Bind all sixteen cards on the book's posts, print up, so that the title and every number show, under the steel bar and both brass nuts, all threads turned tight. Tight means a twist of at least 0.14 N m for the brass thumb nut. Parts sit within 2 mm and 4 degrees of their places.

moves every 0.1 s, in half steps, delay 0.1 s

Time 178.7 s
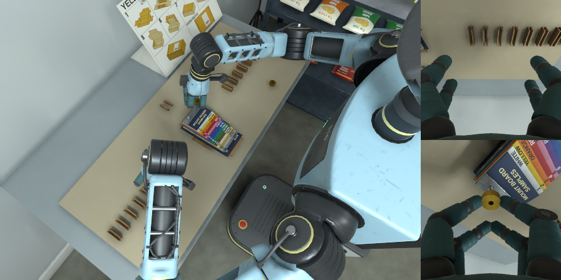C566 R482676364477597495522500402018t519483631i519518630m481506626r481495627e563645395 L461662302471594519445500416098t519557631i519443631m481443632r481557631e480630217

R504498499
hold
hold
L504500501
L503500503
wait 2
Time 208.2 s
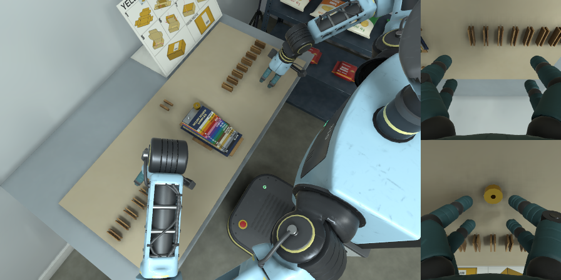C566 R553695403481597513445500417044t518470631i519530631m481530631r481470631e634615411 L461662302471594518445500416098t519557631i519443631m481443632r481557631e480630218

hold
hold
R502512494499500502500t500512500i500488500m500488500r500512500
R503522490
R503522490t500512500i500488500m500488500r500512500
Rt500502499i500497499m500497499r500503499
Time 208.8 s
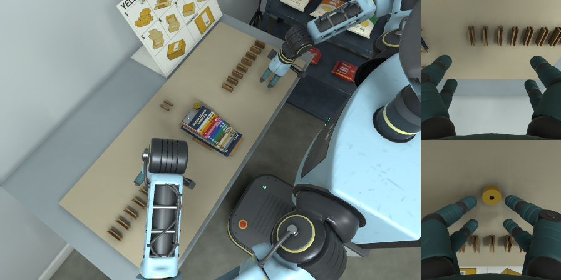C566 R553697402480597513445500417029t518478631i519523631m481523631r481477631e633615411 L461662302471594518445500416098t519557631i519443631m481443632r481557631e480630218

Rt500506498i500491497m500491497r500509497
Rt500511495i500483493m500484493r500516493
R501500498t500515494i500478491m500480491r500521491
Rm500485493r500515493
Rt500514495i500478491m500491496r500509496
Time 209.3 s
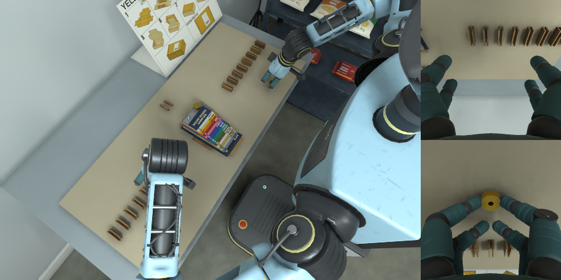C566 R553698402480597513445500417019t518483630i519518630m481507626r481493626e633615411 L461662302471594518445500416098t519557631i519443631m481443632r481557631e480630218

Rm500492497r500508497
hold
hold
R501494498
R501486498
R501462498
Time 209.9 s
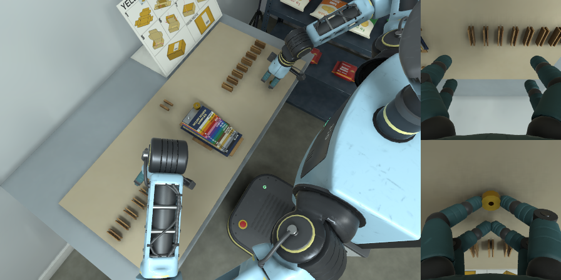C566 R553698402480597513445500417019t518483630i519518630m481506626r481494627e633615411 L461662302471594518445500416098t519557631i519443631m481443632r481557631e480630218

R502436501
R502406499
R499386498500498500500
R480384483500480500500
R456396468500460500500
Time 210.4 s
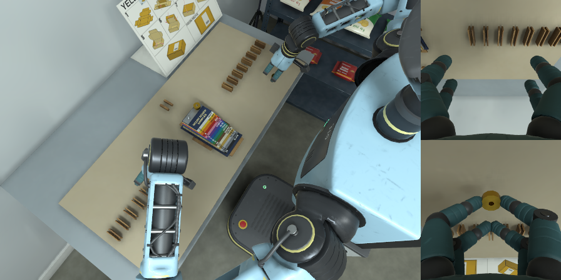C566 R553686402480597513445500417018t518483630i519518631m481506626r481494627e637612409 L461662302471594518445500416098t519557631i519443631m481443632r481557631e480630218

R426428448500434500500
R402460432500412500500
R386482421500400500500e375532547
R381492417499394502500e359526538
R379496417499392502500e353524528
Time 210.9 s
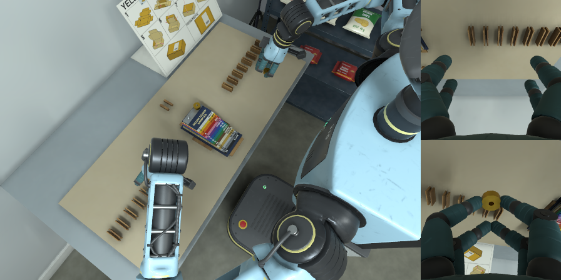C566 R539672393477597504484500401018t518483630i519518631m481506626r481494627e624615415 L461662302471594518445499416098t519557631i519443631m481443632r481557631e480630218

R380496415499390502500
R380498415499388502500
R378498414499386502500
R378498414499384504500
R376498414499380504500
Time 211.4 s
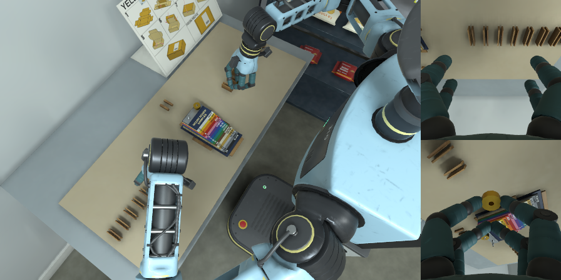C566 R516672376481597487555499416018t518483630i519518631m481506626r481494627e595619418 L461662302471594518445499416098t519557631i519443631m481443632r481557631e480630218

R376498414499380504500e337504437
R378498414499378504500t500512496i500477490
R382498415499382504500
R391502420499388504500
R413516436499412504500
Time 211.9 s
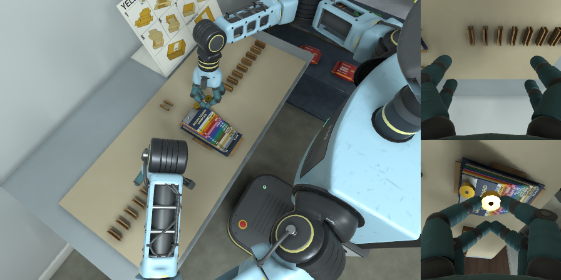C566 R492672360497597476598499482019t518483630i519517630m481506626r481494627e563621406 L461662302471594518445499416098t519557631i519443631m481443632r481557631e480630218

R440530456501438504500
R470528476501466502500
hold
R498508499
hold
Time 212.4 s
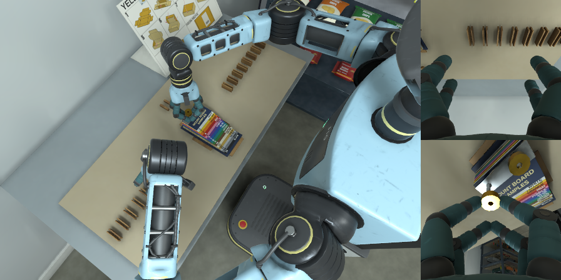C566 R480676351507597476597499525019t518483630i519517630m481506626r481494627e548622391 L461662302471594518445500416098t519557631i519443631m481443632r481557631e480630218

hold
hold
hold
hold
R506498502
hold
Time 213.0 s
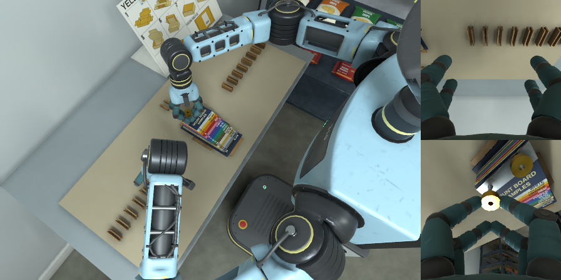C566 R479676351507597476597499525019t518483630i519517630m481506626r481494627e548622391 L461662302471594518445500416098t519557631i519443631m481443632r481557631e480630218

hold
hold
R502506501499500502500
R502514501501500502500
R502520501
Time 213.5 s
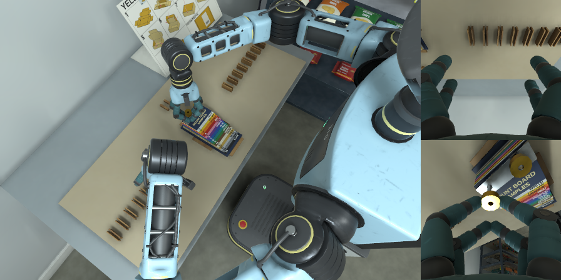C566 R480677351506597476597500525019t518483630i519517630m481506626r481494627e548622391 L461662302471594519445500416098t519557631i519443631m481443632r481557631e480630218

R502522501
R502524501
R502524501499504502500
R500518500499522502500
R498510501502548501500e509502511
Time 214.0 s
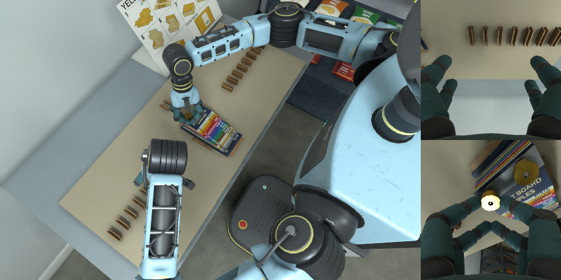C566 R479681351505597477597500524019t518483630i519517630m481506626r481494627e548624391 L461662302471594518445500416098t519557631i519443631m481443632r481557631e480630218

R493504502504586501500e513498519
R488502505504616499500
R486502506504636499500
R486502510505644497500
R487502515503648497500e506494508
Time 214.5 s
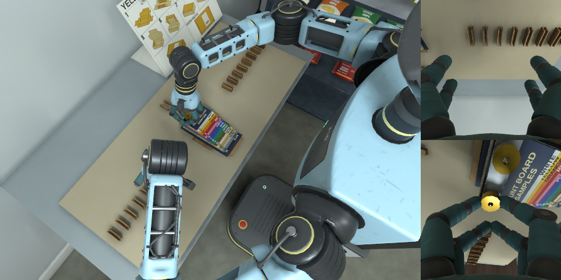C566 R477682351491598481592501461018t518482630i519517630m481506626r481494627e551624394 L461662302471594519445500416098t519557631i519443631m481443632r481557631e480630218

R488502517503648497500
R494502521503650497500
R497502524501650496500
R501504525501650496500
R504504526499648496500
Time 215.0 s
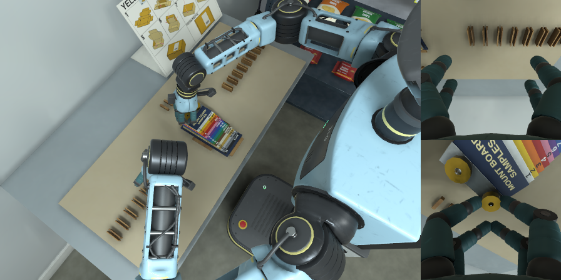C566 R474682354483598497518500402018t518483630i519518630m481506626r481494627e551623394 L461662302471594519445500416098t519557631i519443631m481443632r481557631e480630218

R509502526499648496500e485502481
R513502525499648496500e482502478
R516502522497650495500e484504478
R519502519497646495500e487510479
R521502515497628497500e492510485
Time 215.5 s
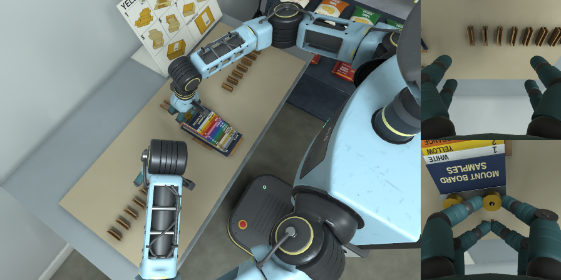C566 R475682358490599510427500431018t518484630i519518631m481506626r481494627e548624391 L461662302471594519445500416098t519557631i519443631m481443632r481557631e480630218

R519502512499604498500e497506491
R516502509500568500500e494508492
Re499504498
hold
hold
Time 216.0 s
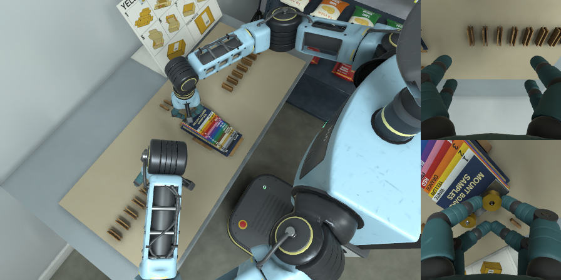C566 R478682359497599512402499481018t518484630i519518631m481506626r481494627e547626389 L461663302471594519445500416098t519557631i519443631m481443632r481557631e480630218

R506502506501502498500
hold
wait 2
Rt500508498i500482493m500494497r500506497
Rt500503499i500494498m500498499r500502499
Rt500499500i500501500m500501500r500499500
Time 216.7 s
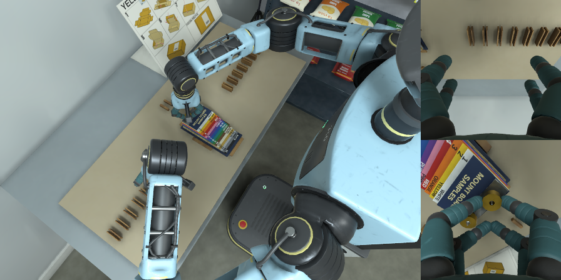C566 R478682359498599512402500482019t519484630i519519631m481506626r481494627e547626389 L461662302471594519445500416098t519557631i519443631m481443632r481557631e480630218

Rt500497500i500503500m500503500r500497500
Rt500495500i500503500m500504500r500496500
Rt500497500
Rt500499500
hold
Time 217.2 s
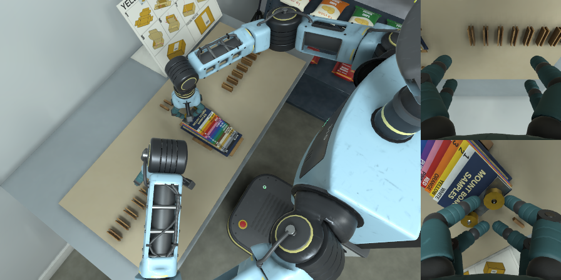C566 R478683360498599512402500482028t519480630i519524631m481510627r481490627e548626389 L461662302471594518445500416098t519557631i519443631m481443632r481557631e480630218

R502498499
R501490498
R499480498
R499474498i500499500m500503501r500497501
R501474498t500499501i500498500m500507503r500493503
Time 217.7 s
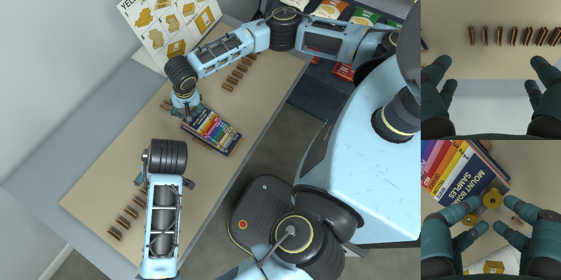C566 R478681360498599512402500482027t519480630i519524631m481511627r481489627e547625389 L461662302471594518445500416098t519557631i519443631m481443632r481557631e480630218

R502480499t500498501i500499500m500509503r500491503
Rt500498501m500509503r500491503
hold
Rt500499500m500504501r500496501
hold
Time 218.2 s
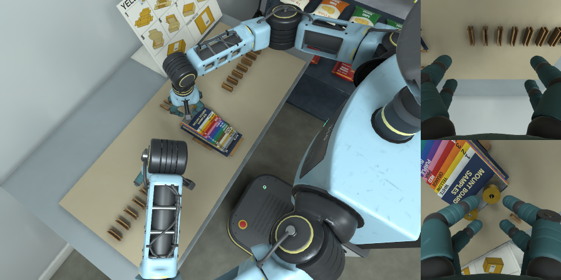C566 R478678359498599512402500482028t519478631i519522631m481521630r481479630e547624388 L461662302471594518445500416098t519557631i519443631m481443632r481557631e480630218

Rm500502501
R502498501500496500500t500505500i500495500m500497500r500504500
R499498498499476502500i500491500
R493498496499450502500i500496500m500496500
R490498493499416502500t500505500i500495500m500496500r500504500
R486498490499388502500t500505500i500496500m500496500
R487498488500370500500m500496500r500504500e504490507
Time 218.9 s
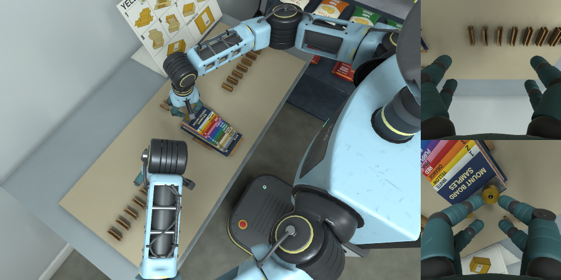C566 R476678359495599511407500462017t519483631i519517631m481518631r481482630e547624389 L461662302471594519445500416098t519557631i519443631m481443632r481557631e480630218

R490498486500360500500t500501500i500499500m500498500r500501500e502490507
R493498483500358500500t500505498i500493497m500493498r500507498e504490507
R495498482500358500500t500500501i500499500m500498500r500502500e503494505
R500498481499358502500t500504498i500494498m500494498r500506498e501496504
R504498480499356502500t500507497i500489496m500489496r500510496e499500502
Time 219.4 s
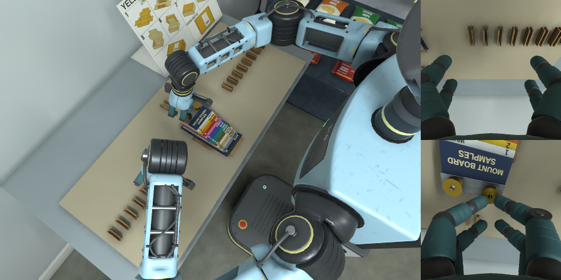C566 R474678355488599502483500402006t519489631i519511630m481512630r481488630e548622391 L461662302471594519445500416098t519557631i519443631m481443632r481557631e480630218

R508500481499356502500t500498500i500502501m500501501r500499501e499498502
R512500483500356500500i500505502
R513498485500356500500r500494503
R517498486500356500500t500498501
R521498487499356502500
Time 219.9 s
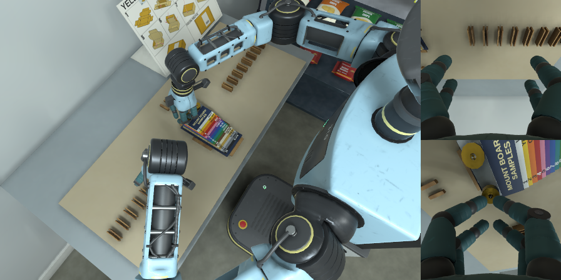C566 R475678352491599492564500423008t519487631i519511630m481511630r481489630e548622391 L461662302471594518445500416098t519557631i519443631m481443632r481557631e480630218

R521498492499360502500
R520498496499378502500e494494494
R517500499500400500500
R513508500500434500500
R508518500500468500500
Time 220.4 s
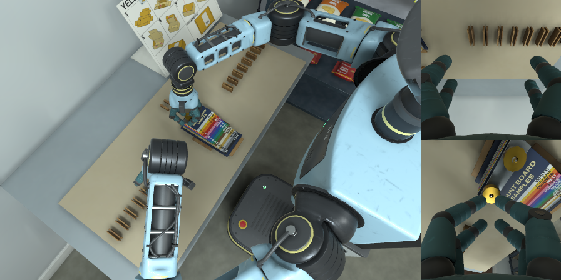C566 R478678350500599488600500501010t519487631i519513631m481513631r481487631e547621390 L461662302471594518445500416098t519557631i519443631m481443632r481557631e480630218

R502518501500510500500
R496512501500546500500
R489508503500588500500
R484508505500622500500i500501501e503506503
R483508509500646500500e506504506
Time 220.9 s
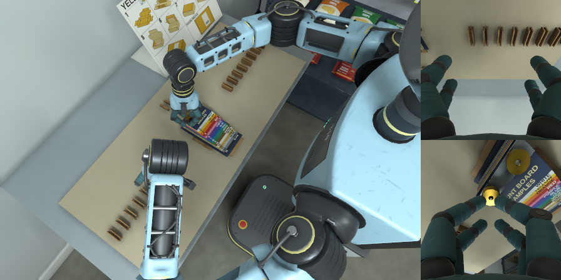C566 R478680350499599488600500496009t518487631i519512630m481513631r481487631e547622390 L461662302471594519445500416098t519557631i519443631m481443632r481557631e480630218

R483508514498658501500e506502508
R486508517498662501500
R490506520498664501500i500502502
R495508522499664502500
R499508523500664500500
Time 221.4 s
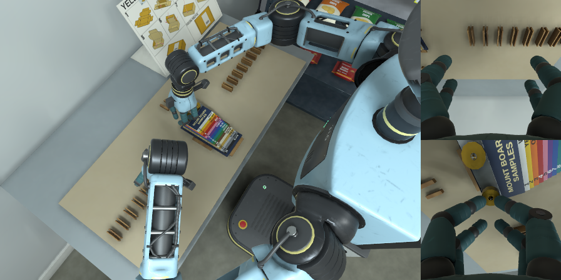C566 R474680352490599494550500413009t518487631i519512630m481513631r481487631e548622391 L461662302471594519445500416098t519557631i519443631m481443632r481557631e480630218

R504508522500664500500i500503502
R508508521499664502500e496506493
R513508521499664502500t501501500i500504502
R518508518499662502500
R521508513500662500500i500505502
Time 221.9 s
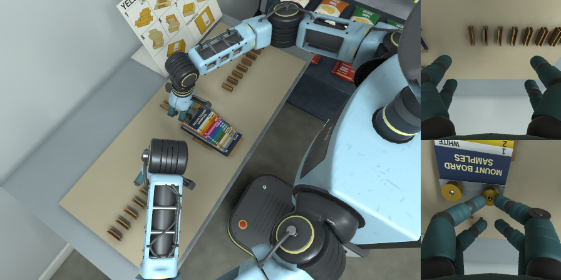C566 R474680357490599506446500416009t518486631i519511631m481513631r481487631e547623390 L461662302471594518445500416098t519557631i519443631m481443632r481557631e480630218

R524508510500664500500
R524508503502664501500t501501500i500505502e496514486
R526508497502664501500
R525508493502664501500i500506502
R522508488501664498500t500501500
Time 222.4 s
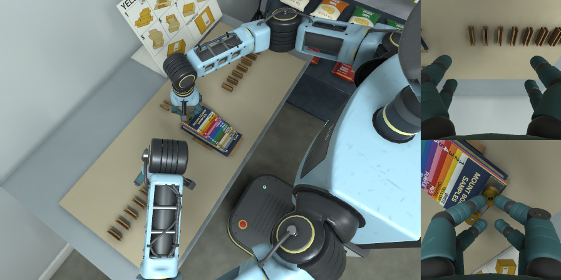C566 R479680359500599511400499508009t519487631i519512631m481513631r481487631e547626388 L461662302471594518445500416098t519557631i519443631m481443632r481557631e480630218

R519508485501664498500
R516508482501662498500i500506502e498520487
R512508481501664498500
R510508480501664498500t500499501
R506508479501664498500
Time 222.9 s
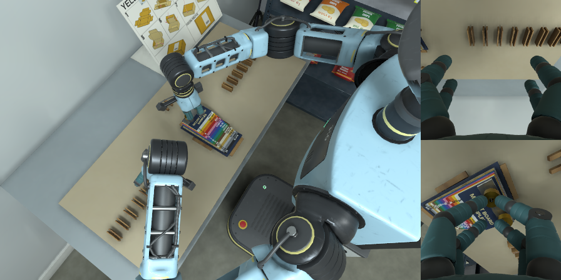C566 R482680356510599504460500592008t519488631i519513631m481513631r481487631e546630385 L461662302471594519445500416098t519557631i519443631m481443632r481557631e480630218

R502508480499658498500
R499508483499638498500t500498501
R500508485499610498500
R501508490499572498500
Rt500497500
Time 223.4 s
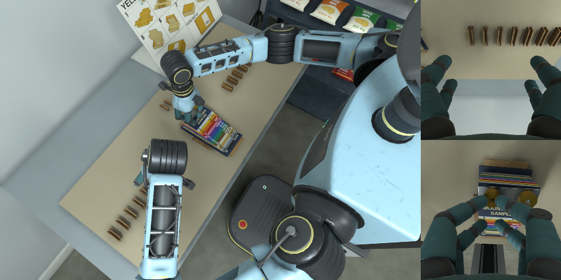C566 R481680352509599494554500584008t519488631i519513631m481513631r481487631e547635384 L461662302471594519445500416098t519557631i519443631m481443632r481557631e480630218

hold
hold
Rt500498501
Rt499500500i500506503
Rt500501500
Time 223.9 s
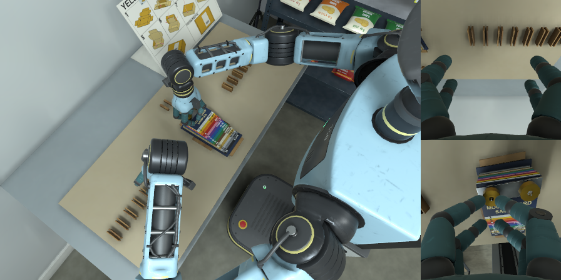C566 R481680352508599492567500574011t519486631i519513631m481513631r481487631e547636383 L461662302471594519445500416098t519557631i519443631m481443632r481557631e480630218

R504506499
R504496499
R506490500498494499500e498490506
R508490502498474499500
R510492509500444500500
R510494514500406500500i500498499
